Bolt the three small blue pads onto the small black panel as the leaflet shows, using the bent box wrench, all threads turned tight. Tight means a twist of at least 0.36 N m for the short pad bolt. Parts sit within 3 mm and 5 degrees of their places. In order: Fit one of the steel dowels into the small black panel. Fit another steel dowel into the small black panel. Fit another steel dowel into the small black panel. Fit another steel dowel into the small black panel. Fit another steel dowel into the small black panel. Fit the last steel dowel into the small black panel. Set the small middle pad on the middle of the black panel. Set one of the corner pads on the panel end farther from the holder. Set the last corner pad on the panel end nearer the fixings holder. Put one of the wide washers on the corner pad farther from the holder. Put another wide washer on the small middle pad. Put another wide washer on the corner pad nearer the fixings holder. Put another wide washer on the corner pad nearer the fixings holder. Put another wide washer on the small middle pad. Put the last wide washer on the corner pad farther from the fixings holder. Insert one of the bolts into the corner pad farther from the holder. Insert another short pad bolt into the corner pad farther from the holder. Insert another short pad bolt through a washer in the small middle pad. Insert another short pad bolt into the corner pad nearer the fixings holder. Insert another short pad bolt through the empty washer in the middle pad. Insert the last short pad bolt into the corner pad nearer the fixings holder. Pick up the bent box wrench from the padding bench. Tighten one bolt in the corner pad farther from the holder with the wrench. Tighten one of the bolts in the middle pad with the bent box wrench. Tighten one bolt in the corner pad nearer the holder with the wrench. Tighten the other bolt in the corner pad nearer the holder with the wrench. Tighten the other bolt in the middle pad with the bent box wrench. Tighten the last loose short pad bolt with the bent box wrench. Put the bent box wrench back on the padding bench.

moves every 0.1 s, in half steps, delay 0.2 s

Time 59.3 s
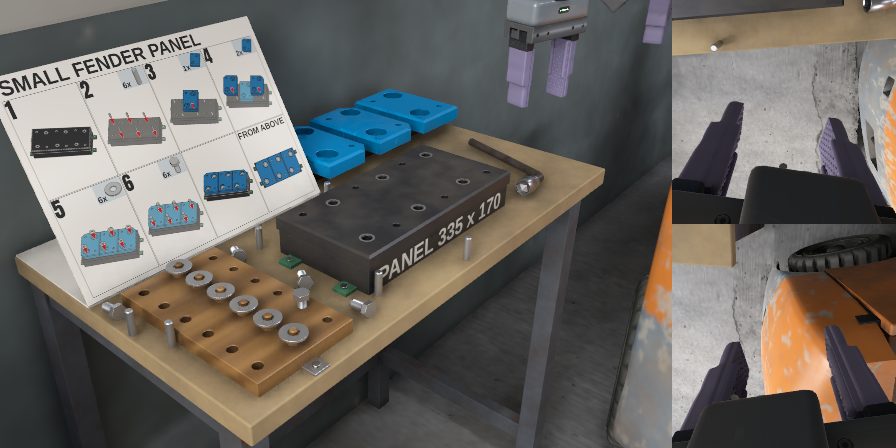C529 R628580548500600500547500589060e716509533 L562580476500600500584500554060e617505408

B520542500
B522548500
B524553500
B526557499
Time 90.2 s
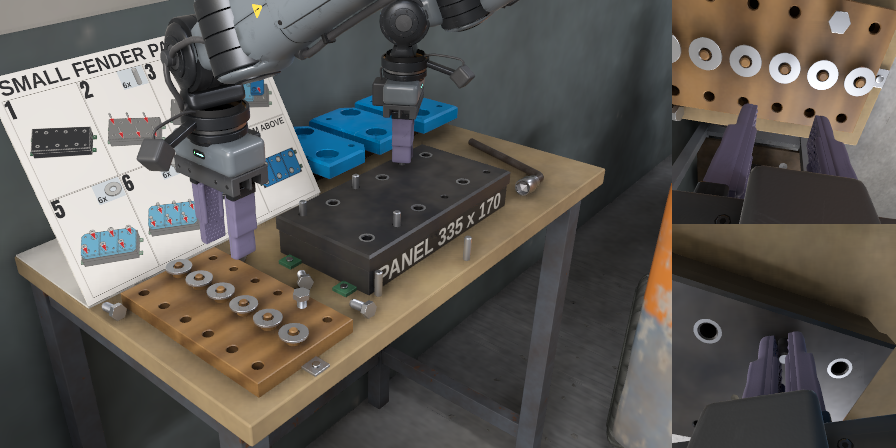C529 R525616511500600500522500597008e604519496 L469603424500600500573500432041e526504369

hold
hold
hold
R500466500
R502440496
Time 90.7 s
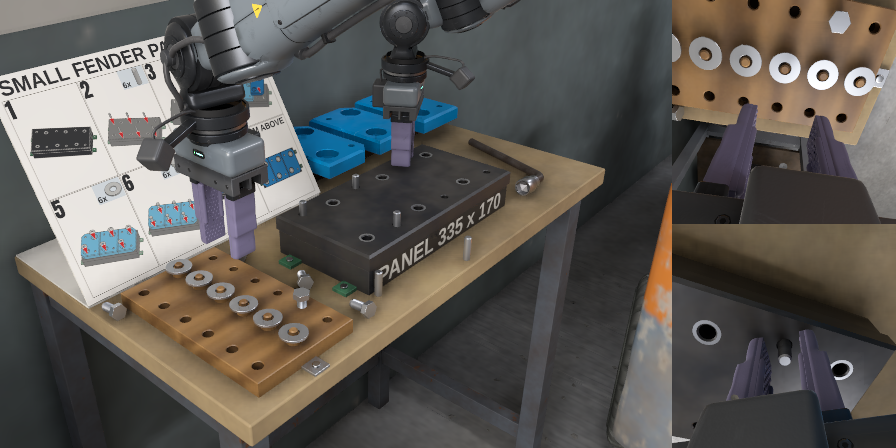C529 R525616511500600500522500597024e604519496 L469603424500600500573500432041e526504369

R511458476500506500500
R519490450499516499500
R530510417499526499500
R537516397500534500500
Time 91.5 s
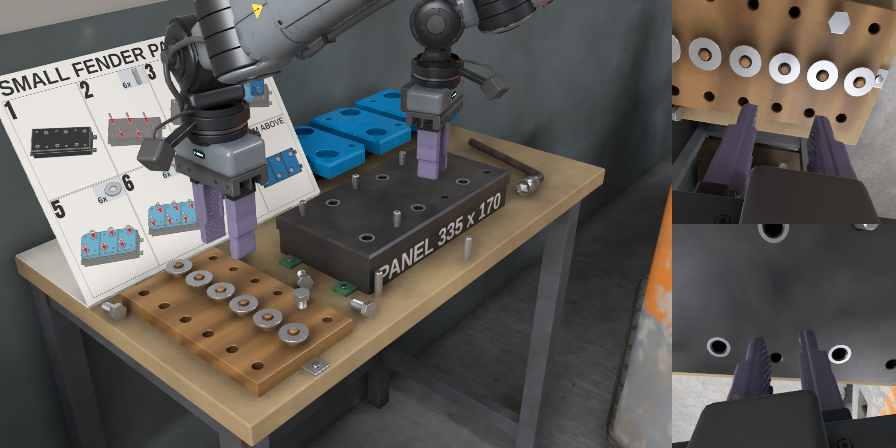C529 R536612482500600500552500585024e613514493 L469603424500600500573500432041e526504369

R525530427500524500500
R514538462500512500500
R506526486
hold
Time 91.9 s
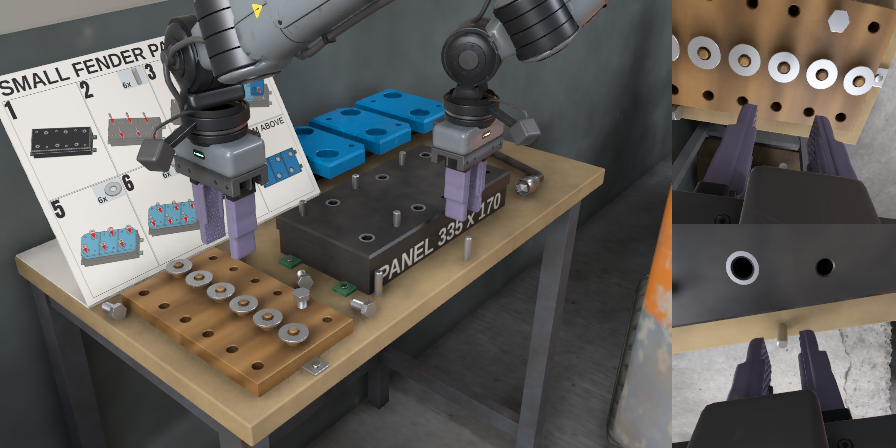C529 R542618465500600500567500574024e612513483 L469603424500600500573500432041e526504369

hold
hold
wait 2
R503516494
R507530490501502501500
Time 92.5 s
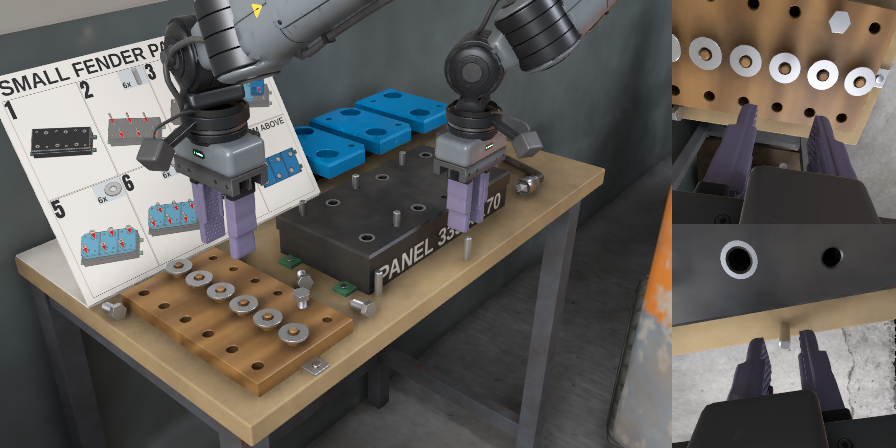C529 R542619465500600500567500574024e611513483 L469603424500600500573500432041e526504369

R504532493
R503528497500500500494
R500518500
hold
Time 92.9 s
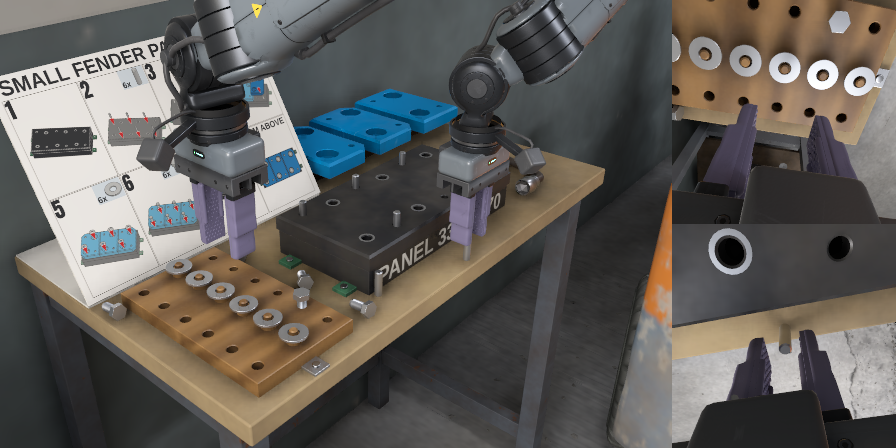C529 R543625463500600500568500573024e609514481 L469603424500600500573500432041e526504369

R500500500
R501500501500500500494
hold
R500500500500500500496
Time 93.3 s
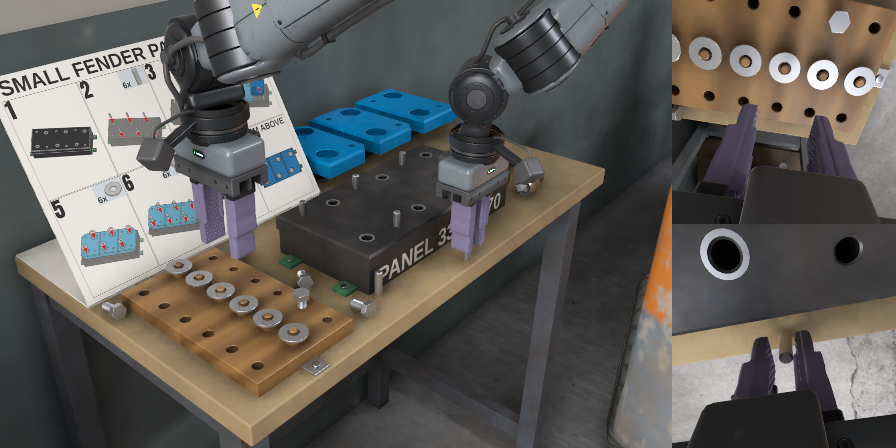C529 R543627463500600500568500573013e608514481 L469603424500600500573500432041e526504369

hold
R500500500500500500497
hold
hold
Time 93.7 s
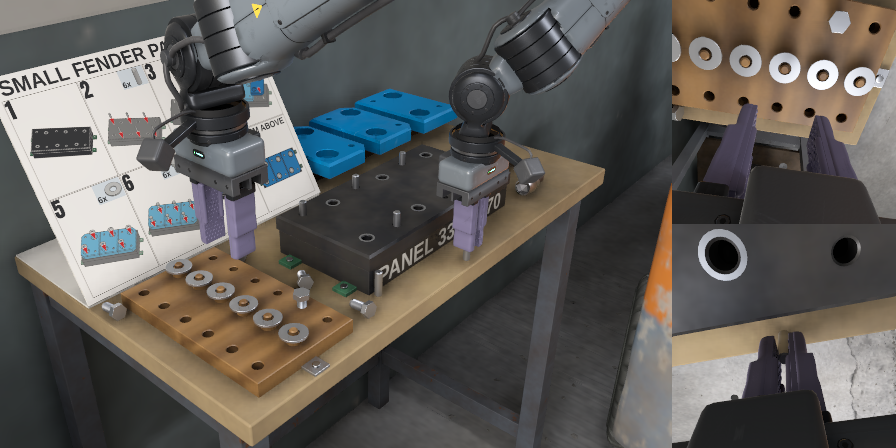C529 R543627463500600500568500573009e608514481 L469603424500600500573500432041e526504369

hold
R500494500
R500484500
R500460500
R499438501500498500500
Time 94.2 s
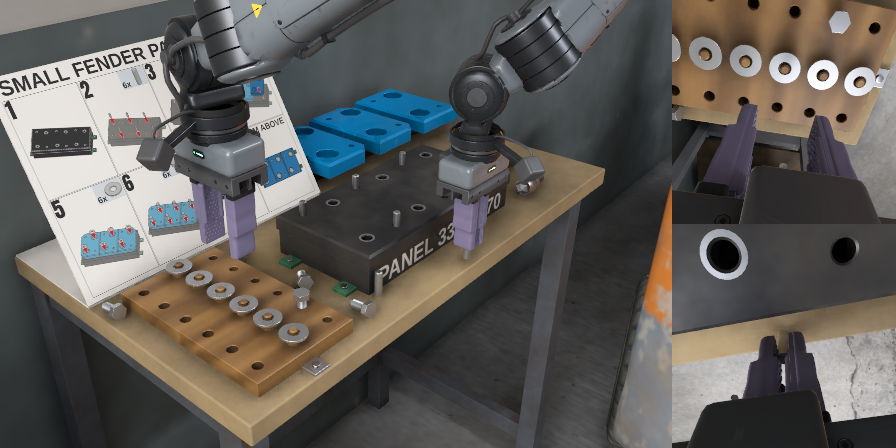C529 R543625463500600500568500573008e609514481 L469603424500600500573500432041e526504369

R497426517500486500500
R490428536500472500500
R482456560500454500500
R478488573500442500500
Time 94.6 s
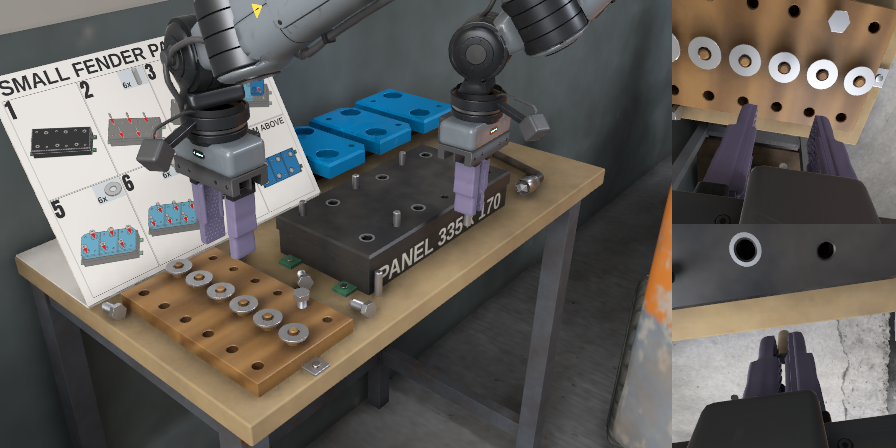C529 R542610467499600500560500580008e615512488 L469603424500600500573500432041e526504369

R479506569500446500500
R487512551500460500500
R494508525500478500500
hold
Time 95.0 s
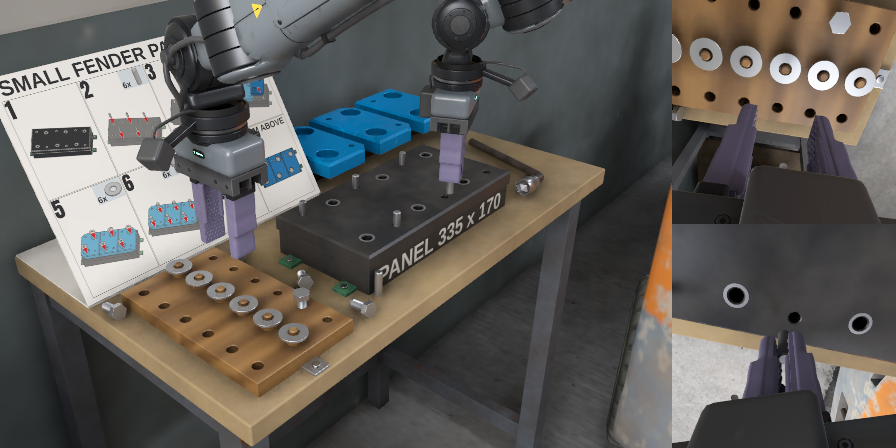C529 R538610481500600500525500597008e615513499 L469603424500600500573500432041e526504369

R500500500
hold
hold
R499506499
R499510499
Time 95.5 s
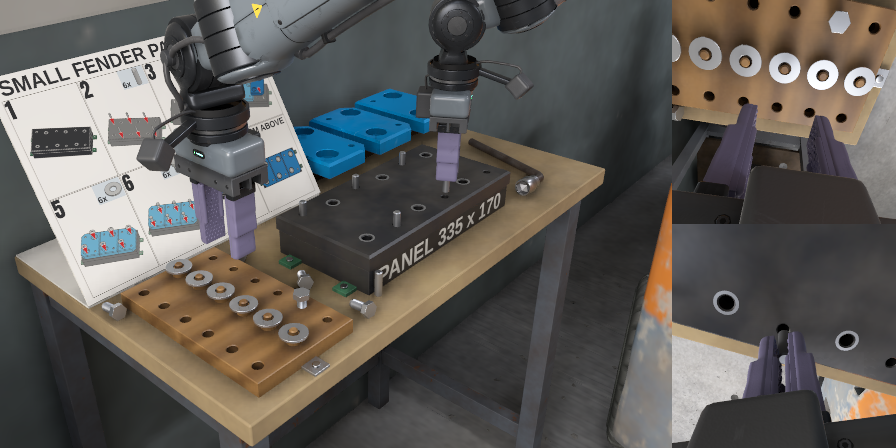C529 R538610482500600500522500598008e615513499 L469603424500600500573500432041e526504369

R499510499
R500512500
R500514500
R500516500
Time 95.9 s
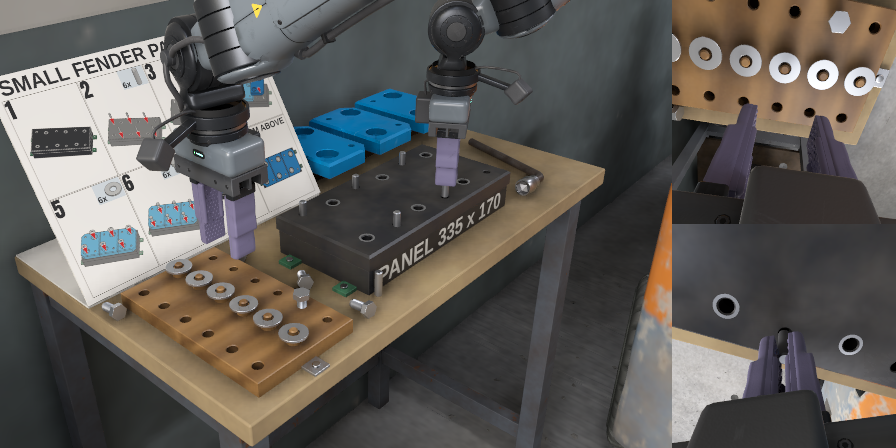C529 R538613482500600500522500597008e614514498 L469603424500600500573500432041e526504369

R500516500
R500514500
hold
hold
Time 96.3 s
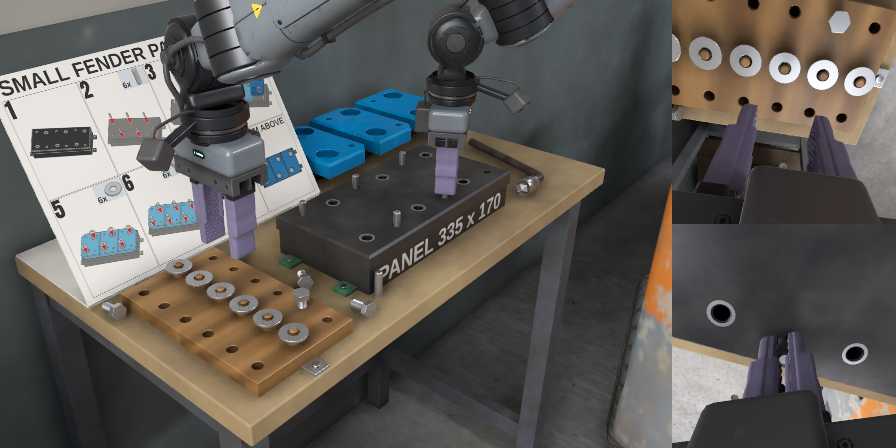C529 R538616482500600500522500597008e613514497 L469603424500600500573500432041e526504369

R500502500500500500516
hold
hold
hold
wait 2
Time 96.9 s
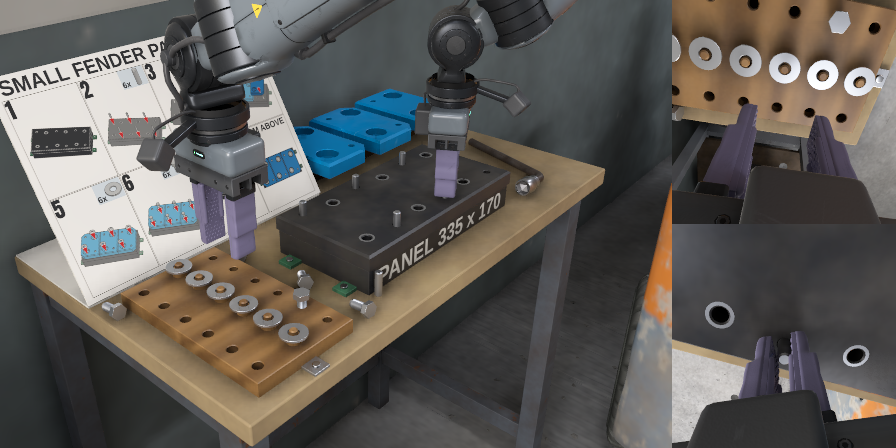C529 R538616482500600500522500597024e613514497 L469603424500600500573500432041e526504369

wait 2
R500478500
R500456500
R500452500
R500460500
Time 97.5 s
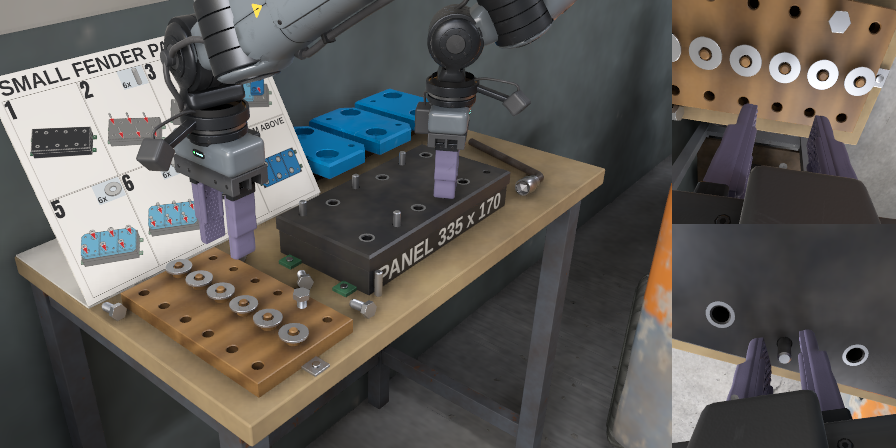C529 R538613482500600500522500597024e615513499 L469603424500600500573500432041e526504369

R500478500
R500494500
hold
hold
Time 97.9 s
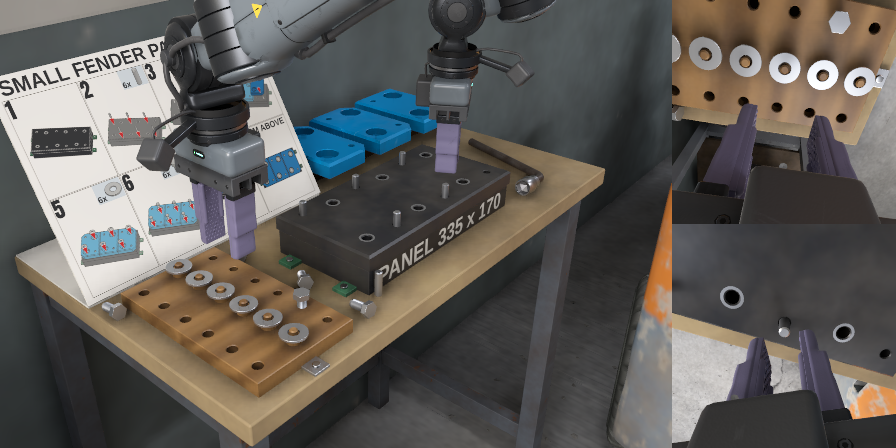C529 R538606482500600500522500597024e616513501 L469603424500600500573500432041e526504369

hold
B500509500
B500525500
B500539500
B500543500
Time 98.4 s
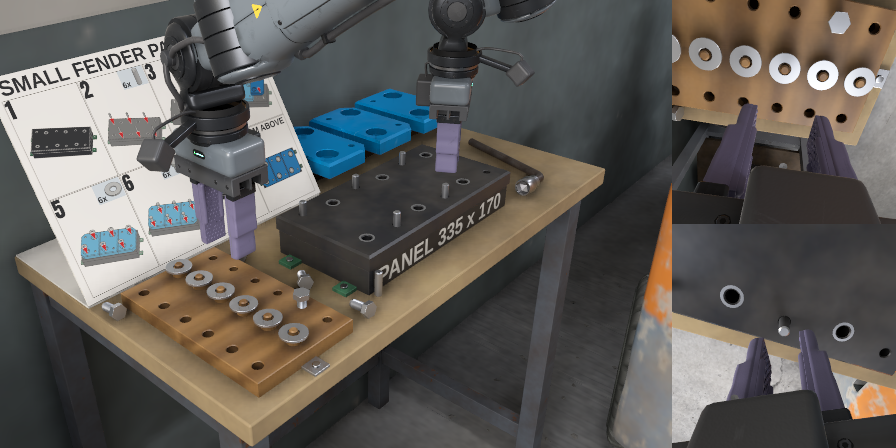C529 R537606481500600500522500597024e613513498 L468603423500600500573500432041e522504365

B500537500
L504500504 B500522500
hold
hold
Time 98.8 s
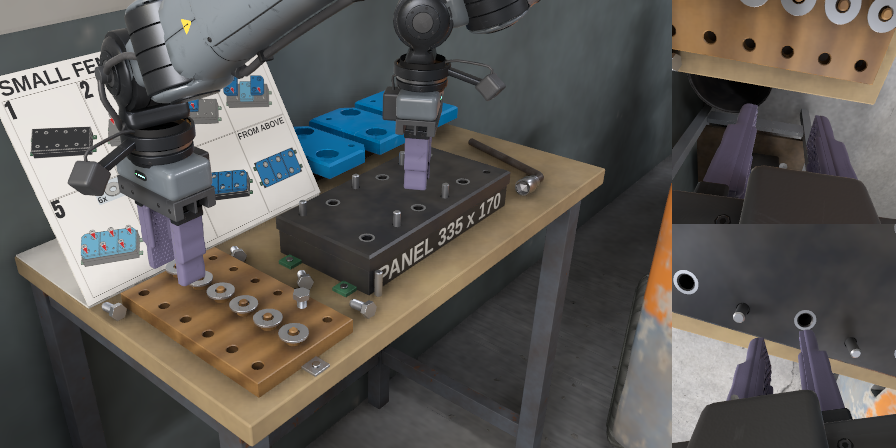C529 R524606467500600500522501597024e602513486 L455603409500600500573500432041e512504354

hold
hold
hold
hold
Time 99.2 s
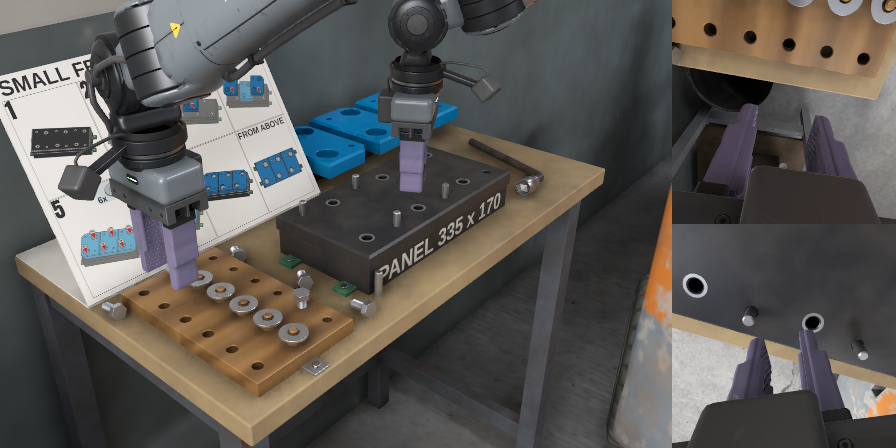C529 R524606467500600500522500597024e603513487 L456603410500600500573500432041e512504354

R480506467503520509497
R460514431507544516500
R447520405511556520500
R447524405513558520500
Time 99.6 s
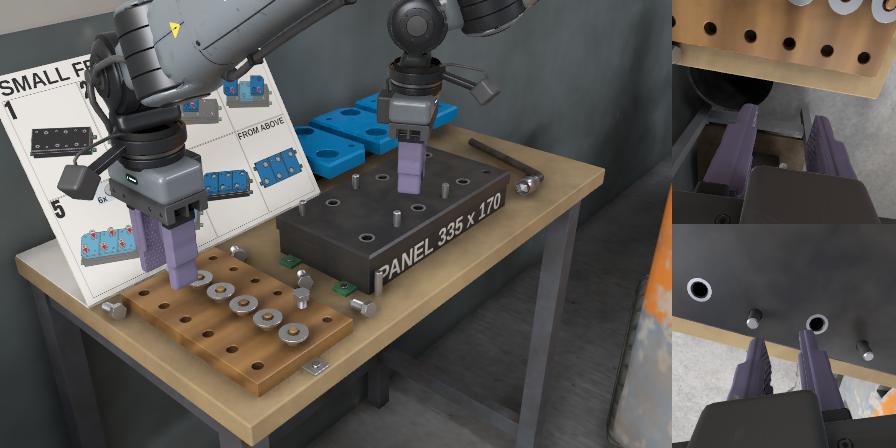C529 R521607463495600501533500594024e598515483 L456603410500600500573500432041e512504354

R460532431511544515500
R477538458505526509500
R492524486504512504500
R499508496
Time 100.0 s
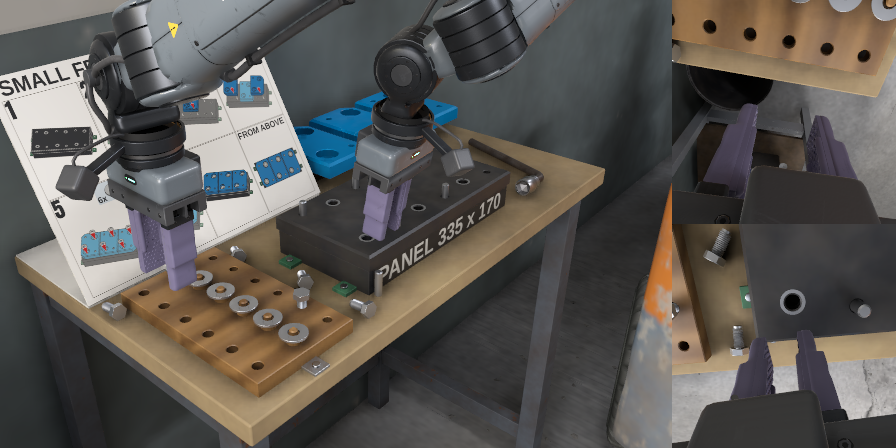C529 R511613445485598513565500576021e586518466 L455603409500600500573500432041e512504354

hold
hold
hold
hold
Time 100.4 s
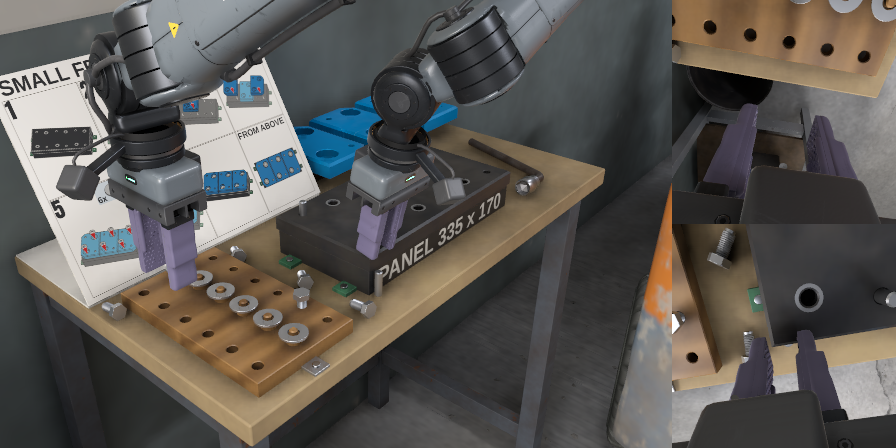C529 R511616444485598515568500574021e585518465 L455603410500600500573500432041e512504354

R501500501
hold
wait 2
R513502488
R526508478
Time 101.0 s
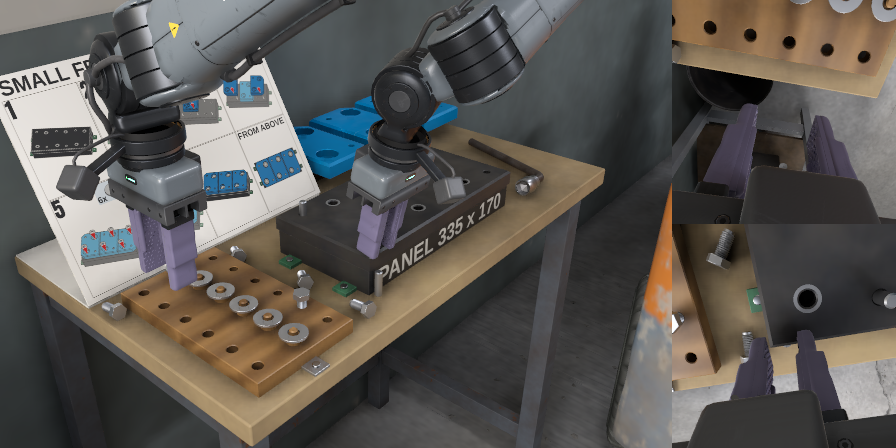C529 R511616444485598515567500574021e585518465 L455603410500600500573500432041e512504354

R522520482497500500500
R506532495
R497538503
R496538501
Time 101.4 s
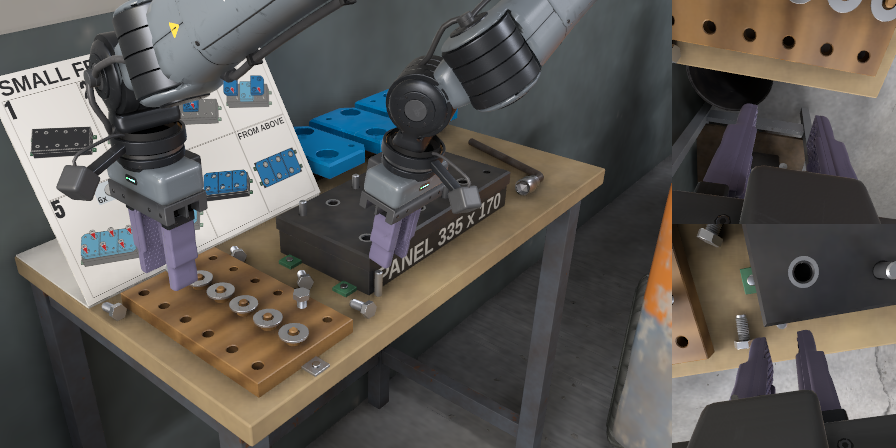C529 R515619441485598514567500574021e586517464 L456603410500600500573500432041e512504354

R496530501
R494520505500500500494
R496510504
R499504501
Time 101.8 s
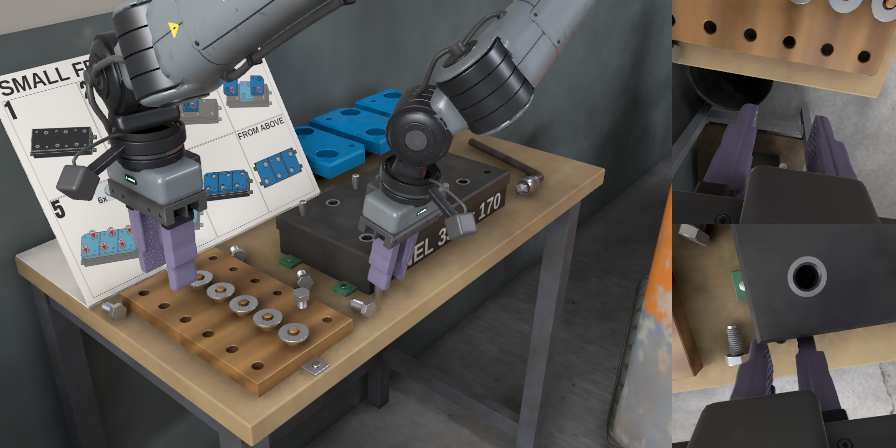C529 R514626441485598514568500574021e582518463 L455603410500600500573500432041e512504354

hold
hold
hold
R500500500500500500495
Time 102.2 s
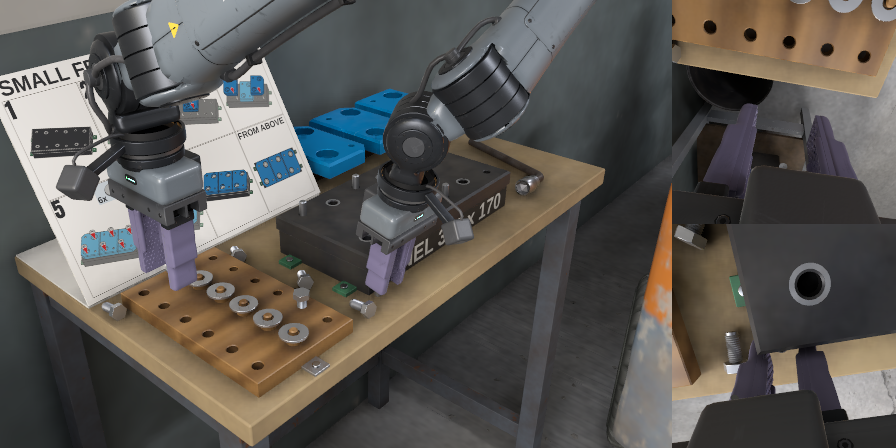C529 R514627442485598514567500574016e582518463 L455603410500600500573500432041e512504354

hold
R500500500500500500497
hold
hold
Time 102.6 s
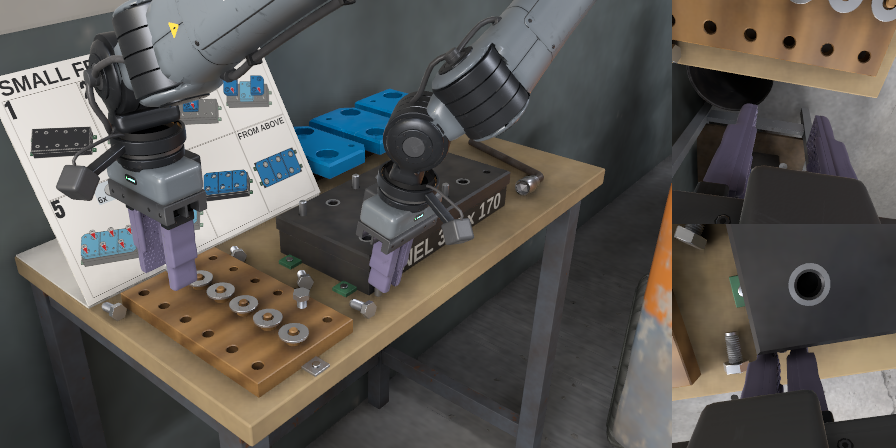C529 R514627442485598514567500574009e582518463 L455603410500600500573500432041e512504354

hold
R504498496500500500497
R507496493
R509484492
R507468493
